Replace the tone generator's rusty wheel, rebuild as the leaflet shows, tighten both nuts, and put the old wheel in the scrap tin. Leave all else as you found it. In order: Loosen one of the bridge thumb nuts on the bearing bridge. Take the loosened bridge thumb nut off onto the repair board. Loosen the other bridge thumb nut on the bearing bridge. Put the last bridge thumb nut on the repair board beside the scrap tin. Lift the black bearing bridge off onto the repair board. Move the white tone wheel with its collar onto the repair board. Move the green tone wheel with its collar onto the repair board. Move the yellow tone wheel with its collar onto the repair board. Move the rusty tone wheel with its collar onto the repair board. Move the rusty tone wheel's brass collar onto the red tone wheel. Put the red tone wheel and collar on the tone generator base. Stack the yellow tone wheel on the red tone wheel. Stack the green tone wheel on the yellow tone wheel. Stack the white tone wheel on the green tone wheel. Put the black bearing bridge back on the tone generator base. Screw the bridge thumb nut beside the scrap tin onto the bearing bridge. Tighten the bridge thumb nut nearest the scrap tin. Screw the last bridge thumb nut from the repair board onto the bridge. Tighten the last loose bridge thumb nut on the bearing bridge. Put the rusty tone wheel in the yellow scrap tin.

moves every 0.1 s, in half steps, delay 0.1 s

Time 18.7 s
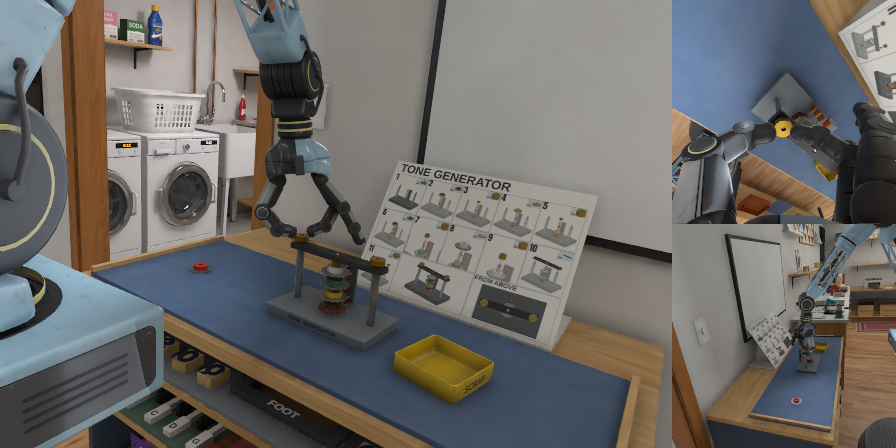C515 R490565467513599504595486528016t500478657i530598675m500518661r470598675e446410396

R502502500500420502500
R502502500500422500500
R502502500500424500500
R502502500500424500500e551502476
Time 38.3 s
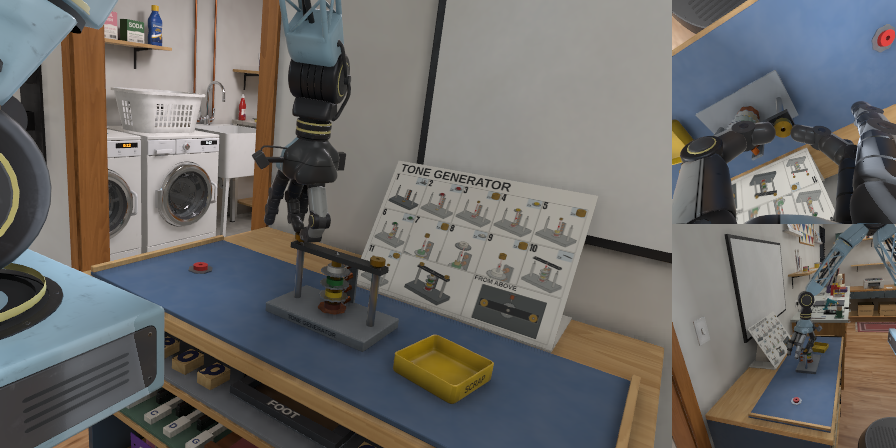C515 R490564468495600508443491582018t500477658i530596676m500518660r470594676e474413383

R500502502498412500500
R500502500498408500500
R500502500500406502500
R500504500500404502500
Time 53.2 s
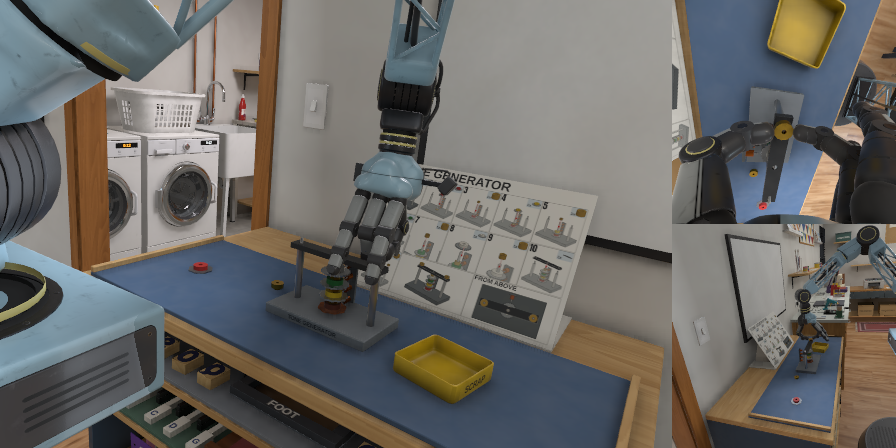C515 R523565445495599488453487413026t500474658i530603672m500524661r470605672e512431358

R500500500500520500500i500515489r500513490
R500500500502544500500i500510492m500499499r500509493
R500498500502570500500r500505496
R500498498500592500500i500503497r500505496
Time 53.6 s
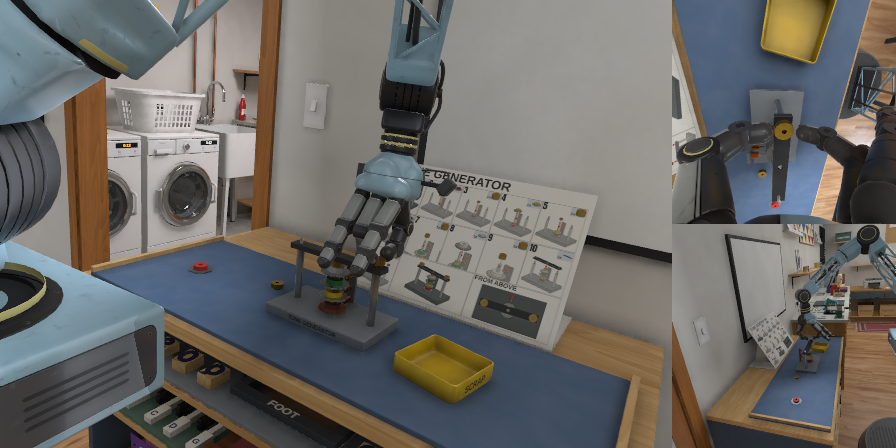C515 R523565445492599491434488426028t500473658i530622659m500525660r470615666e510429359

R500498500500602500500r500505496
R500500500502604500500i500501499r500505496
R500500498502604500500r500505496
R500498500502602500500r500505496
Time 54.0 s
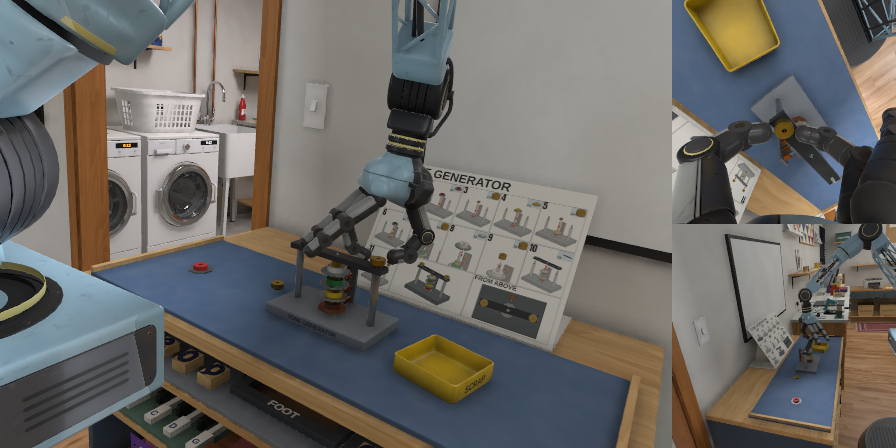C515 R523565445487599499401487494028t500473658i530624657m500524660r470619662e502422361

R500498500500602500500r500505496
R500498500500600500500
R498500500502598500500
R500500498502594500500
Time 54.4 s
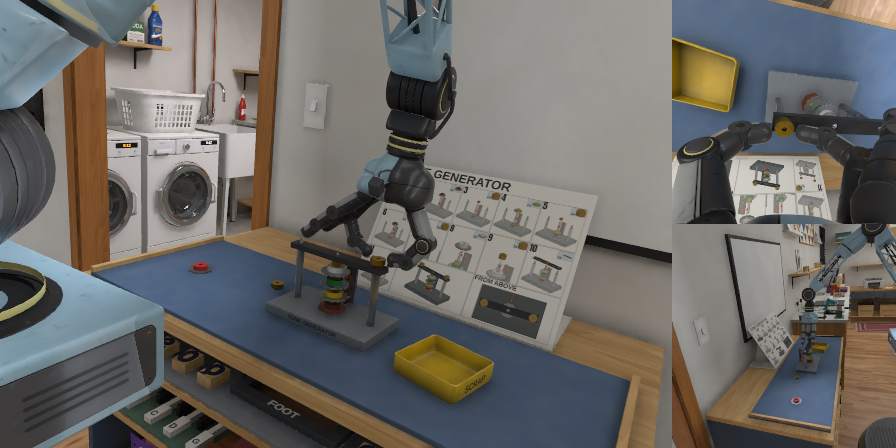C515 R523565445490599508426487565028t500473658i530625657m500524660r470623658e491416364

R500498498500590500500r500502498
R500498500500586500500
R498498500500584498500
R498500500500582498500
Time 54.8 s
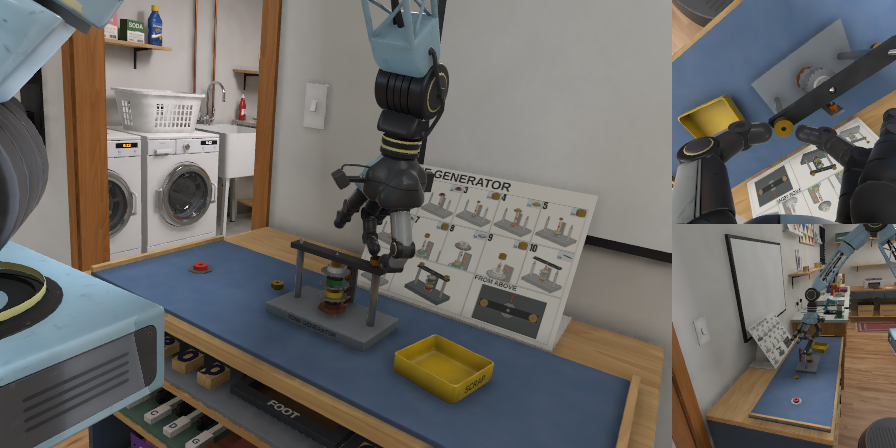C515 R523565445497599513485487598028t500473658i530625657m500524660r470623659e481412370

R498498501500580498500r500503497
R498500500500578500500
R500498500500576500500
R500500500500578500500
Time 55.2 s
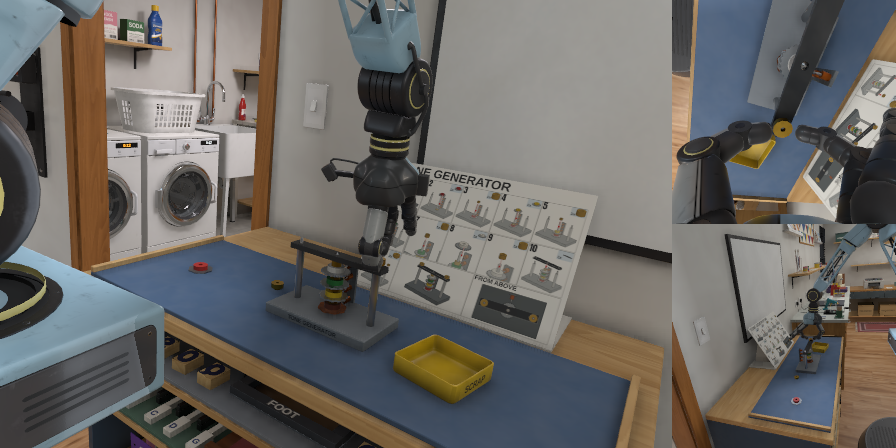C515 R523565445505599512544487589028t500473658i530625657m500524660r470623659e472410376

R500500502500578500500
R500498502500576498500
R500498500499576498500
R498500500498578500500
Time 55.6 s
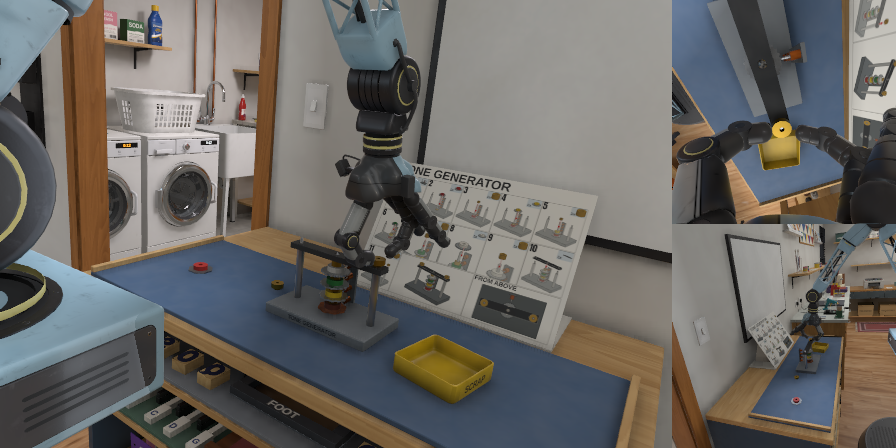C515 R524565445511599507586487548028t500473658i530625657m500524660r470622659e464409384

R498500501500580500500e473506533
R500500502500580500500
R500500500500580500500
R500500502498582500500
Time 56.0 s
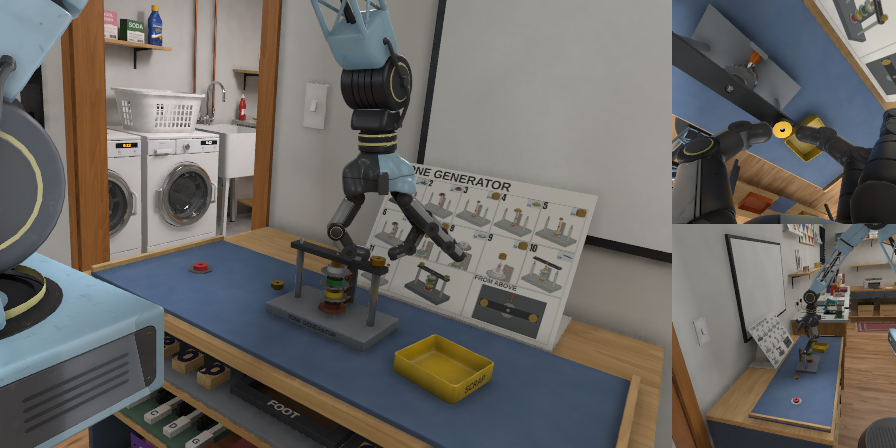C515 R523565445513599500599487489028t500473658i530625657m500524660r470622659e458411391

R500500500498586500500
R500500500500590500500
R500502500500592500500
R500500500500596500500
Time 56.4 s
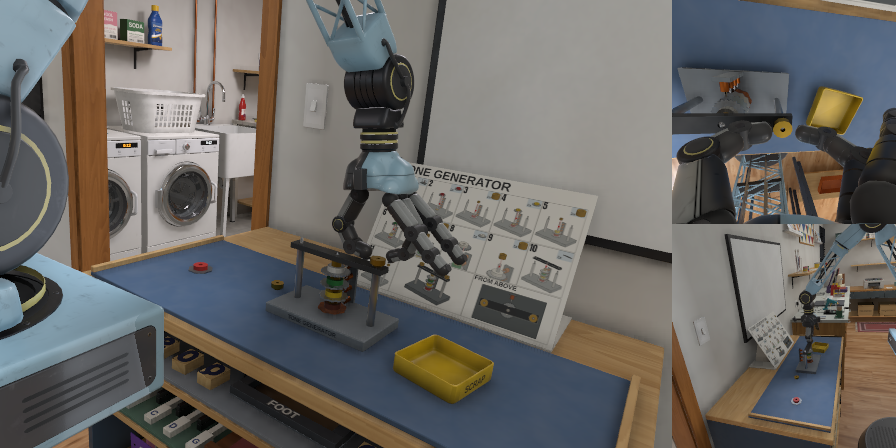C515 R523565445509599492570488430028t500473658i530625657m500524660r470622659e454414400

R500500500500600500500
R500500500500602500500
R500500500500606502500
R501500502500608502500e497518530
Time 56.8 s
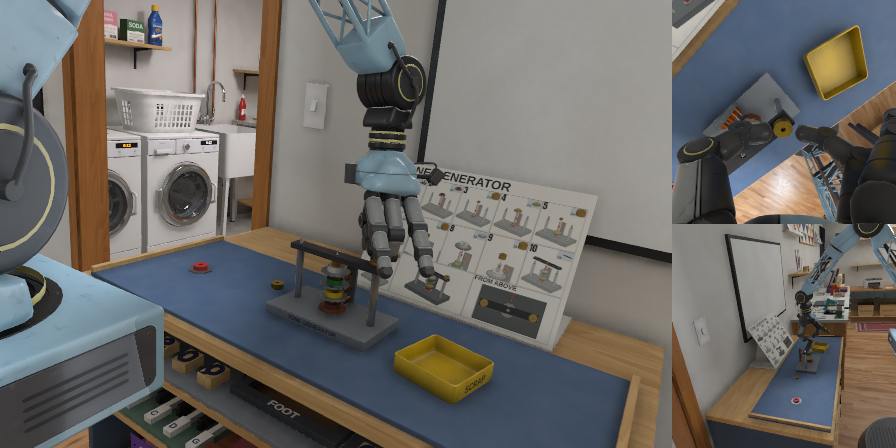C515 R523565445501599488501488401028t500473658i530625657m500524660r470622659e451418408

R500500500500608502500
R500500498500600500500t500503500m500498500r500502498
R500500500500578500500t500506500m500494500
R500500500500552500500t500505500m500495500e489512520
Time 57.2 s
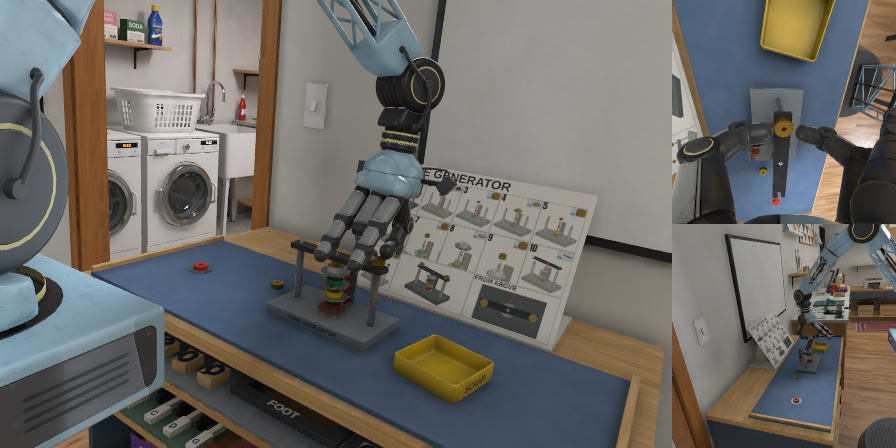C515 R523565445491599491430487429026t500475658i530625657m500523660r470622660e449421413

R500500498500526500500t500504500m500495500e484512521
R500502500500508500500t500503500m500495500
R500500500t500500499i500499501m500497499
Rt500502498i500494505m500493496r500499500
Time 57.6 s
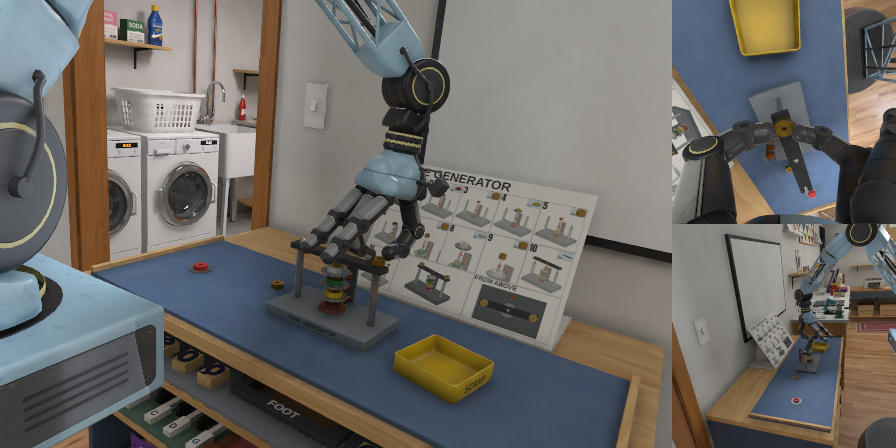C515 R523565445490599493419487443018t500478658i530625657m500520661r470621660e447423416

Rt500505496i500493506m500489493r500496504
Ri500492506r500493505
R500500498500490500500t500507497i500492506m500487494r500493505
R500500500500468500500i500492506r500492506
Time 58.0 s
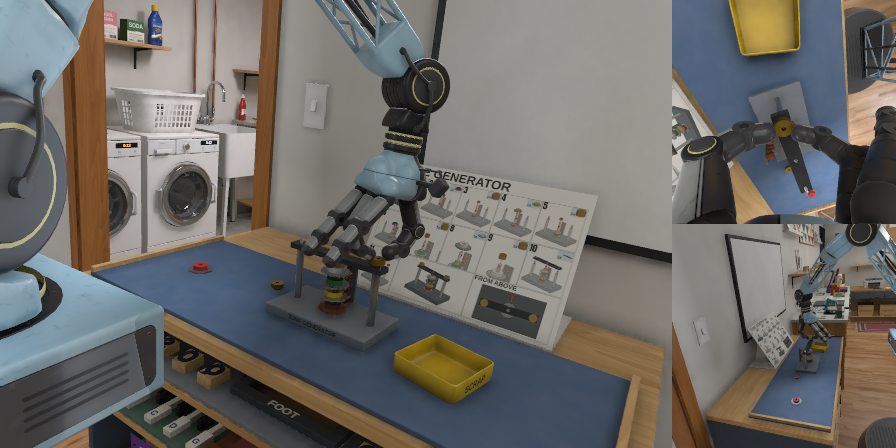C515 R523565445490599492419487442018t500478658i530616664m500519660r470614665e447423416

R500500500500442500500i500492505r500492505
R502500500500416500500i500492505r500494504
R502500499500400500500i500492505
R502500499498394500500i500492505m500487493r500496502
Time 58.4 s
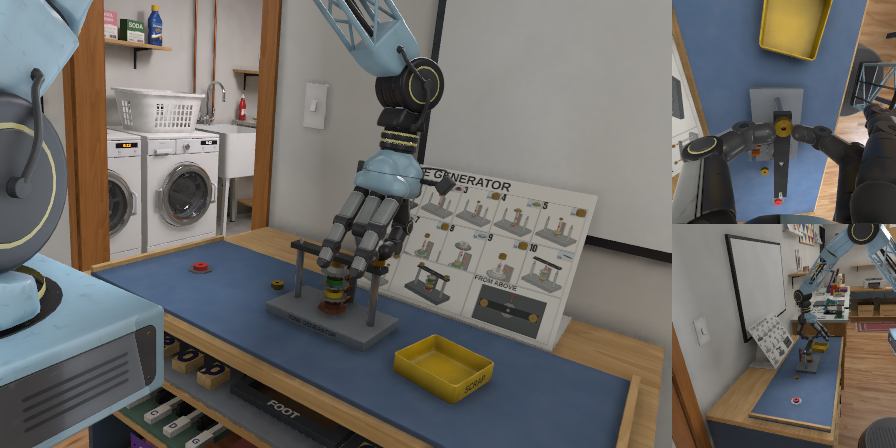C515 R523565445495599488458487410018t500478658i530607670m500519661r470606671e449420412

R502500499498394500500i500492504r500497501
R502500500500396500500i500494503r500497501
R502500499500398500500i500496502r500496502
R504500501500398500500i500496502r500494503
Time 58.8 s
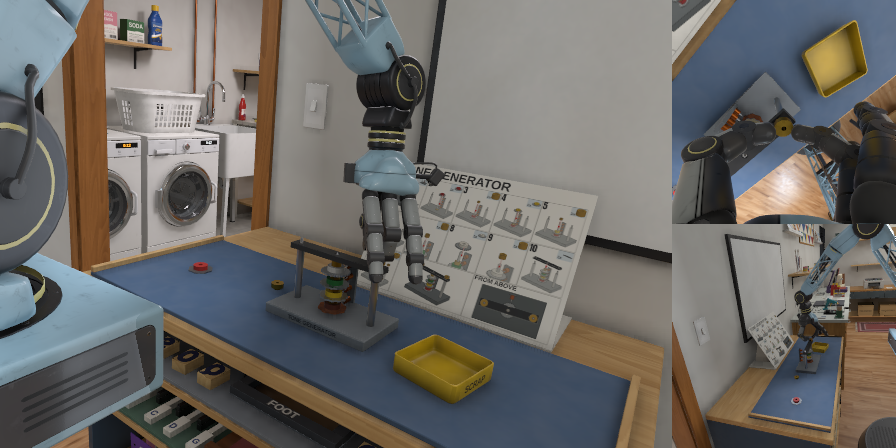C515 R523565445505599488536487408018t500478658i530598675m500519661r470602673e450416404

R504500501500400500500
R504500501500406500500
R504500501500412500500r500497501
R504500501500414500500
